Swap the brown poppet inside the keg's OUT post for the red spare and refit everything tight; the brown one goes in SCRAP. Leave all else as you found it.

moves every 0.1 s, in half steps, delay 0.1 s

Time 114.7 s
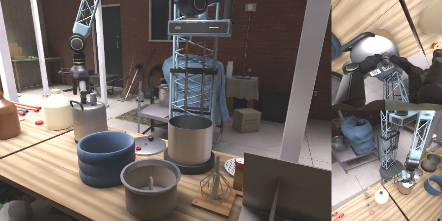C517 R392570534500600500453500588022t500474675i530620661m500519675r470619662e441398551

R499500502t500531486i500492506m500460478r500495504
R499500502500504500500i500492505r500496503
R499500502500516500500i500492505
R499502502500532500500i500492505r500498501
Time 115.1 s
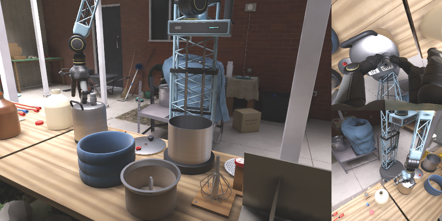C517 R392570534500600500448500586021t500475675i530610669m500520675r470610669e440398551

R501502503500552500500i500492505e507504486
R502502501500572500500
R502502501500582500500r500496502
R502502501500584500500
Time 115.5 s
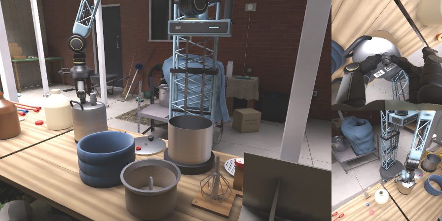C517 R392570534500600500480500598021t500475675i530600674m500520675r470608670e442398549

R500502500502572501500r500495503
R500502500502554501500r500495503
R500502500500536500500
R500502500500526500500
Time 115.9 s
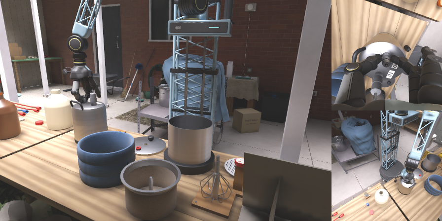C517 R392570534500600500529500596021t500476675i530599675m500520675r470603673e446399542

R499502502500516500500
hold
hold
R503502499500512500500
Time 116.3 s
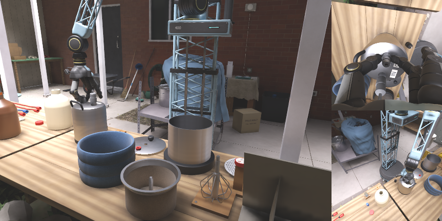C517 R392570534500600500540500592021t500476675i530599675m500520675r470600674e447400541

R503502499502522501500
R504502497502526501500
R503502499500524500500
R503502499500516500500
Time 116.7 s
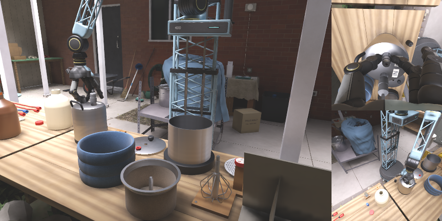C517 R392570534500600500550500587021t500476675i530599675m500520675r470600674e448400539

hold
hold
R500502500500516500500
R500502500500530500500
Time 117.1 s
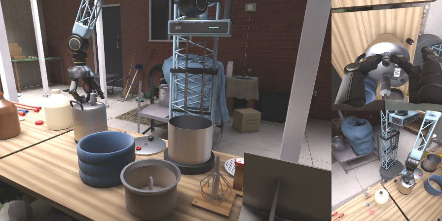C517 R392570534499600500556500583021t500476675i530599675m500520675r470600674e449400538

R501500498500536500500e507502490
R503500499500532500500
R499502502500520500500
hold
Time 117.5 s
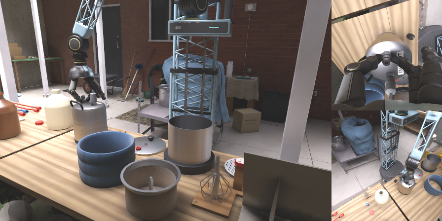C517 R393570533500600500572500570021t500476674i530599675m500520675r470600674e450401536

hold
Rt500522491m500468485
R497500505t500508497m500488496
Rt500499500m500499500
R498500504500504500500m500501500
R498500504500502500500
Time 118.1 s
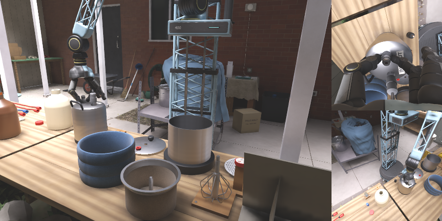C517 R393570533500600500573500569024t500474675i530599675m500521676r470600674e450401536

Rt500500499
Rt500498500m500502500
R499496502t500497500m500504500
R499480502t500497500
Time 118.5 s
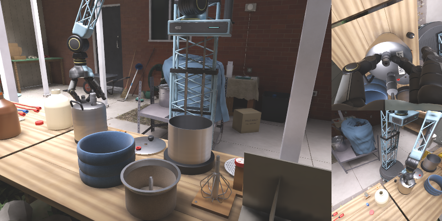C517 R392570533500600500573500568028t500472675i530599675m500523676r470600674e450401536

R502458501502498501500m500502500
R507434504503488508500t500498500i500510494m500502500r500509495
R517424511503480513500t500497500i500514491m500504501r500514491
R528436523503474515500t500494501i500515490m500507502r500516488
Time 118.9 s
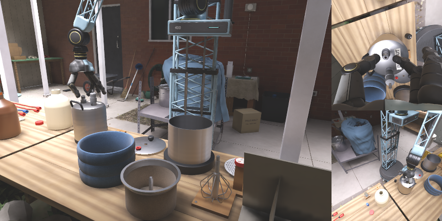C517 R394558534495600501568503573035t500469675i530607671m500527676r470608670e455389537

R540462536504472518500i500514490m500507502r500513490
R549496545506470519500t500496501i500512491r500511491
R552518551505470521500i500509493r500507494
R554534552505468521500
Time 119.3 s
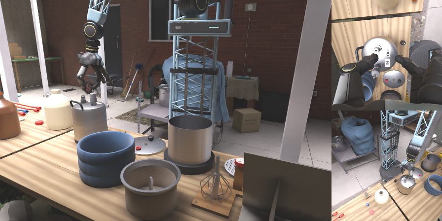C517 R403556543481598501550508586046t500464676i530623659m500534678r470622659e454379546

R552538551505468521500t500499500i500502498r500502498
R551544549505468521500e443530559
R548546547505468521500
R545550548504468522500i500503497
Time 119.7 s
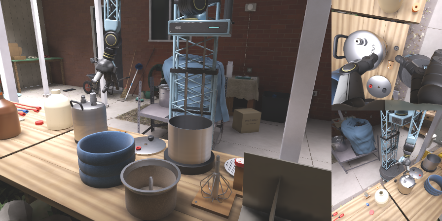C517 R411563552468595500530511595047t500464676i530622659m500534678r470624657e445381557

R539552551504468522500
R535556549504468522500
R530560547505468521500
R527566540505468521500
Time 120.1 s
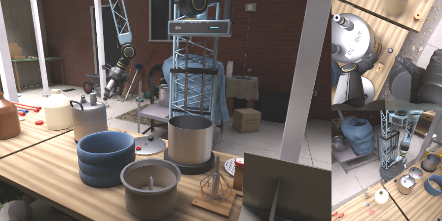C517 R420575563453588493502509600047t500464676i530622659m500534678r470624657e433401561

R519572537504468522500
R514576525504466522500
R505580516504468522500e489634472
R497582505503470521500e499632470
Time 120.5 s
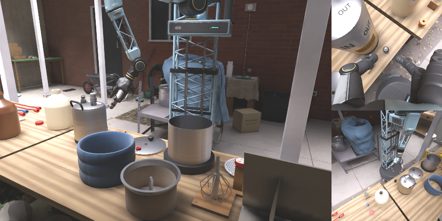C517 R422589568444581484480505598047t500464676i530622659m500534678r470624657e429420559

R493582501503472520500
R487570498503482513500
R482552495501492507500
R487528495501498503500
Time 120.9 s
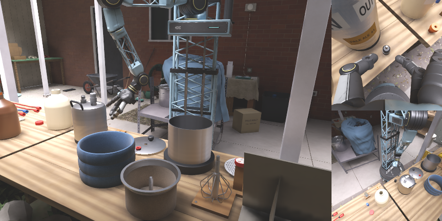C517 R420604568439575476464501593047t500464676i530622659m500534678r470624657e429444555

hold
hold
hold
R487512495t500502500i500502498m500497500
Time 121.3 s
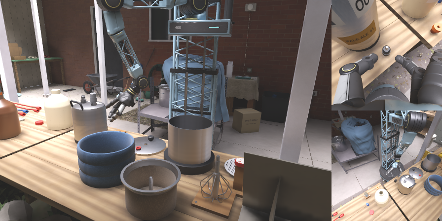C517 R419606568438575476464500593047t500464676i530622659m500534678r470624657e430448555

R473528491t500506499i500500499m500490498r500497503
R466538487t500502499i500502498m500497499r500500501
R468540488t500501500i500504496m500499500r500501499
R472534488i500505495m500501501r500501499
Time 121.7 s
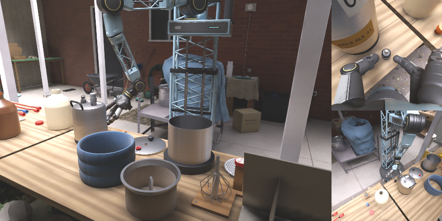C517 R413613565438575476464500593039t500467675i530620661m500529677r470624658e429452556

R479524492t500505499i500503497m500492498r500499500e504518497
R488512496t500501500i500505496m500500501r500503497
Rt500503501m500498501
Rt500505501m500498501
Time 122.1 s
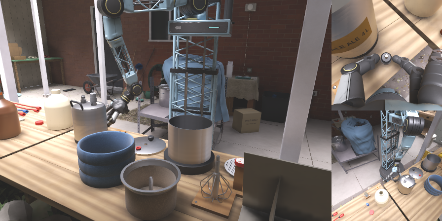C517 R410616564438575476464500593035t500468675i530620661m500526678r470620661e430454555

Rt500509500m500495500
Rt500505500m500495500
Rt500505500m500496500
R500494500t500509497i500500499m500484494r500502498
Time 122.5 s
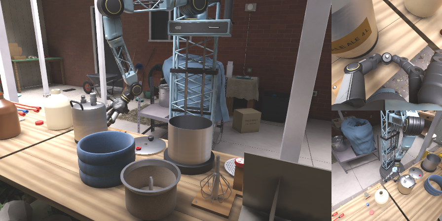C517 R410616564438575476464500593026t500474676i530623659m500524678r470621660e430454555

R500486500t500520491i500497503m500468485r500499501
R500476500t500527487i500493506m500460478r500495504
R500470500t500524489i500492506m500462480r500493506
R500466500t500526489i500492506m500459478r500492506
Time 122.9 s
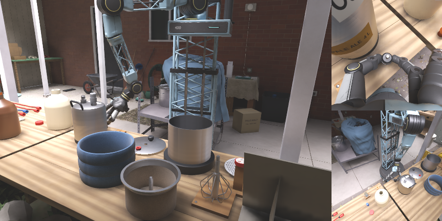C517 R410613564438575476464500593022t500477675i530618663m500522678r470617663e429452555

R500466500t500527488i500493505m500457476r500493505
R502478501i500493505m500456476
R500490500
Rm500457476r500501499
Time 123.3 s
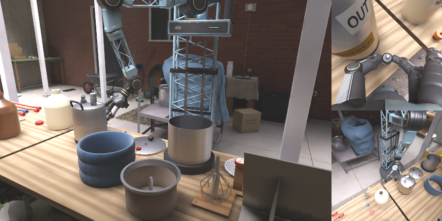C517 R410607564438575476464500593022t500477675i530609670m500522678r470607671e429446555

Ri500500499
R500496500
R500480500500496500500i500500499m500457477
R500458500500492500500i500494503r500504497e501460494
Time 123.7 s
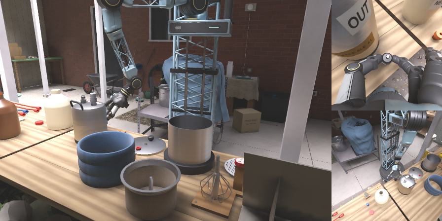C517 R410606564439575475463500593022t500477675i530607670m500522678r470603673e429444555

R497428501500482500500i500492505
R496408498500472500500i500491504
R495396497502466501500
R494392495502464501500e509394513
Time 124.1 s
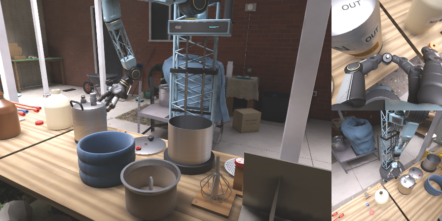C517 R410591564442575467450499587022t500477675i530597675m500522678r470602674e429433556

R490388488502462501500t500526489i500498501e515388514
R488390485500462500500e519384516
R481396475500462500500e523390516
R474408462500464500500
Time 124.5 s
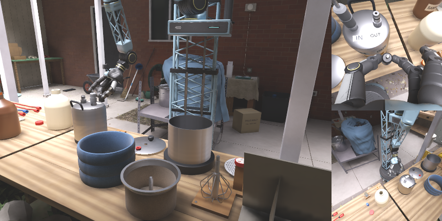C517 R409569561452575455429498571022t500477675i530595676m500522678r470602674e432410558

R466424447500464500500
R460442437500466500500
R461466440500476500500
R471484451500488500500
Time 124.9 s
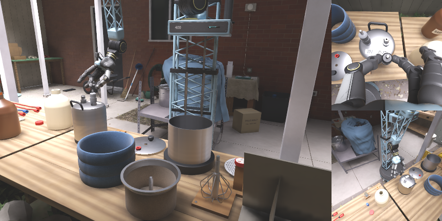C517 R401554549465575444414497550022t500477675i530595676m500522678r470602674e438390561

R485496472500496500500
hold
hold
hold
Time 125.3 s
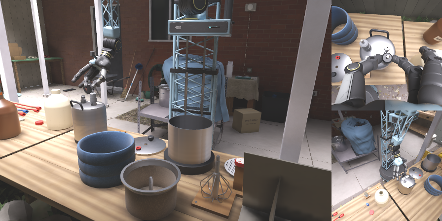C517 R399554545466575444413497549022t500477675i530595676m500522678r470602674e439389560

R491500487e506502488
R483500471
R477502461
R477504461
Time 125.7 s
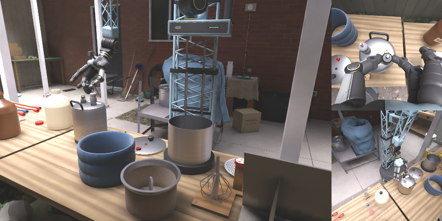C517 R397554541466575444413497549022t500477675i530595676m500522678r470602674e439390559

R481506468
R486508475
R492512485
R496514494
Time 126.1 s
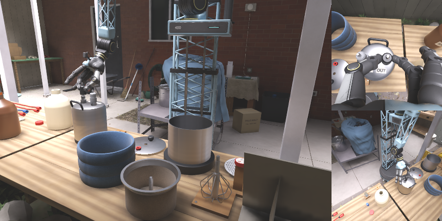C517 R393556535466575444413497549022t500477675i530595676m500522678r470602674e440392556

R500516500
R499516502
R499510502
hold
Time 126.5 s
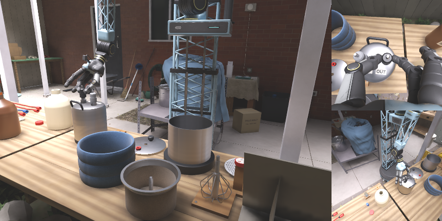C517 R393559535466575444413497549022t500477675i530595676m500522678r470602674e439394556

hold
R500510500
R500518500
R502524501
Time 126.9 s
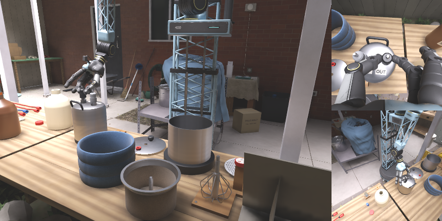C517 R393560535466575444413497549022t500477675i530595676m500522678r470602674e438396556

R500528500
R502528501e497526489
R500534500
Rt500527488
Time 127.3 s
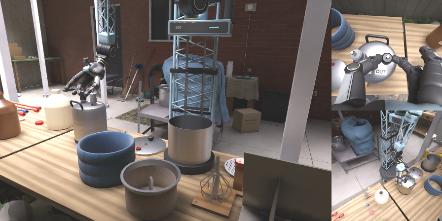C517 R393562535466575443413497549021t500477674i530595676m500522677r470602674e437399555

R500526500t500528487m500455475
Rt500529486m500454474
hold
R500524500
R500516500
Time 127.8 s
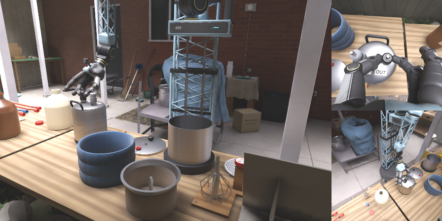C517 R393562535465574443413497549021t500477674i530595676m500522677r470602674e437399555

R500508500
R500500500
R500494500
hold
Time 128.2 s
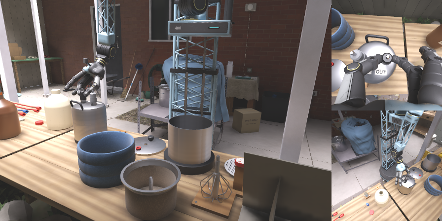C517 R393562535466575444413497549021t500477674i530595676m500521677r470602674e438398555

hold
R500496500500498500500t500523490m500464482r500505497
Rt500508498m500487496r500502499
R500498500500500500500t500499500m500500501r500501500
R500498500500502500500m500501500r500499500
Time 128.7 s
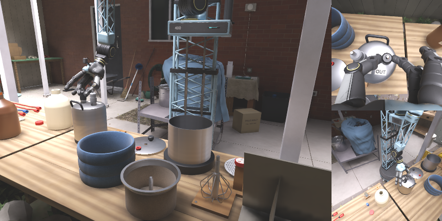C517 R393562535466575444413497548022t500476675i530595676m500522677r470603674e438398555

R500500500t500500499
R502500501t500502499m500498499r500498502
R506488510t500499500i500505497m500501500r500501500
R512472520t500495500i500507497m500505500r500503499
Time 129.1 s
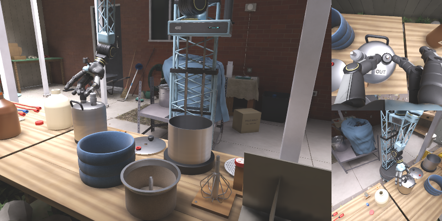C517 R393562535466575444413497549026t500474675i530595676m500524678r470601674e438398555

R521454533t500489501i500517490m500510500r500515490e510456516
R527440540t500496501i500520488m500503500r500514490e516442522
R526428545t500496501i500518488m500503500r500510493e519432528
R528424546t500495500i500511492m500504500r500512490e523428534
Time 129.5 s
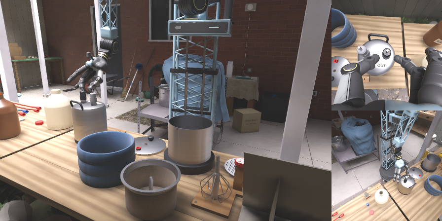C517 R396553541466575444413497549040t500468675i530610668m500531678r470611669e440389558

R526426545t500491500i500507494m500508500r500510492e525428535
R525432540t500489500i500505496m500510500r500509492e527434536
R519444530t500488500m500511500r500508493e523446530
R513458522t500488500m500511500r500505496e518460523
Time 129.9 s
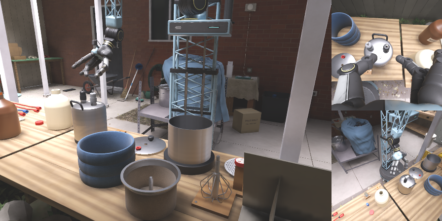C517 R402536551465575444413497549057t500459676i530624657m500539678r470620661e447372566

R507478513t500489500m500510500r500505496e509480513
Rt500494500r500502498e502494505
Rt500497500
R499500497
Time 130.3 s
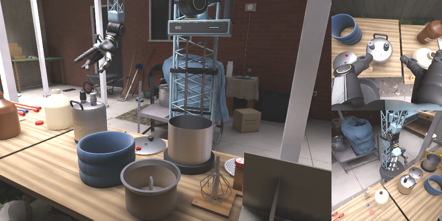C517 R404532553466576444413497549077t500448676i530625657m500549678r470624657e448369568

hold
hold
hold
hold
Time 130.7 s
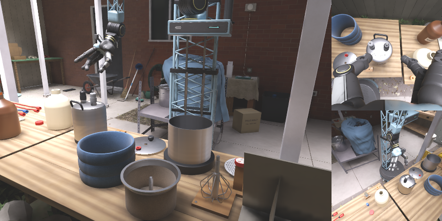C517 R404532553466576444413497549079t500448676i530624657m500550678r470623659e448369568

hold
hold
hold
hold
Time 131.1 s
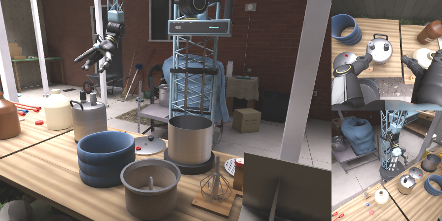C517 R404532553466576444413497549079t500448676i530624657m500550678r470623659e448369568

done
